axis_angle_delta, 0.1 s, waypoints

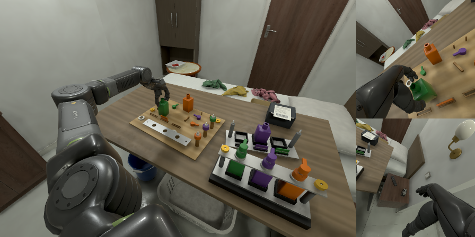R 363 -333 1191, 0 0 -100, 100 0 0, 96, tips 15 -12 123, 21 106 124, 4 106 125, -13 107 122, -28 104 102. L 401 716 950, 0 -1 -100, -93 -38 0, 60, tips 15 -9 124, 24 -84 125, 6 -84 125, -10 -40 66, -21 -39 59. Base. Head 54 37. Camera 60 72 1397, 45 64 -62, 81 -59 -3

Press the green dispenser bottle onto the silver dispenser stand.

right position: 0.0 0.0 0.0; thumb: 0.0 0.0 0.0
left position: 0.0 0.0 -1.3; rotation: 0.56 0.43 0.71 0.9; gripper: 5.5; thumb: 0.0 -0.4 0.0; index: 0.0 0.2 0.0; middle: 0.0 0.3 0.0; ring: 0.0 0.1 -0.1; little: 0.1 0.0 -0.1
base: 0.0 0.0 0.0
head: -0.5 0.0
